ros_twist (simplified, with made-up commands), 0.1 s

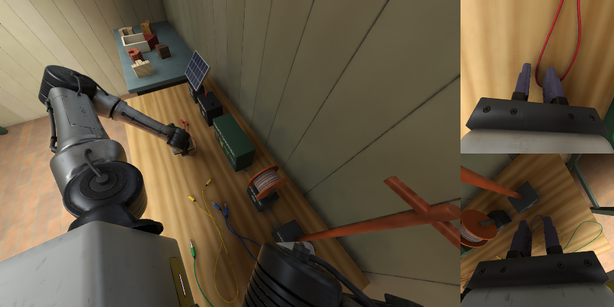R 296 -30 337, 43 -21 -88, -44 -90 0, 23. L 186 557 35, 4 39 -92, 100 -10 0, 23. Base. Head 63 57. Camera 192 62 680, 25 48 -84, 89 -45 0

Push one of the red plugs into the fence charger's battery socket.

right_twist: {linear: {x: 0.000, y: 0.000, z: 0.000}, angular: {x: 0.00, y: 0.00, z: 0.00}}
right_gripper: {position: 0.023}
left_twist: {linear: {x: 0.033, y: 0.128, z: 0.116}, angular: {x: 0.00, y: 0.00, z: 0.15}}
left_gripper: {position: 0.023}
cmd_vel: {linear: {x: 0.000, y: 0.000}, angular: {z: 0.00}}
head: {pan: 0.00, tilt: 0.00}
